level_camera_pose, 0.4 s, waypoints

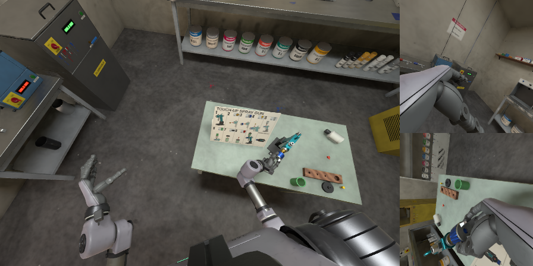R 446 767 148, 74 2 67, 40 79 -46, 25, tips 15 18 124, 23 71 125, 5 45 63, -12 43 56, -28 40 51. L -341 506 69, 25 36 90, 91 22 -34, 96, tips 15 12 123, 26 -105 124, 5 -106 125, -16 -106 122, -40 -102 103. Base. Head -18 69. Camera 958, 0 93 36, 100 0 0
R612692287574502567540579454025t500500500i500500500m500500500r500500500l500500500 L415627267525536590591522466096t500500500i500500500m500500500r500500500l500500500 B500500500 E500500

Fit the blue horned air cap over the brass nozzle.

R616692291573501568540580455010t504523495i498478493
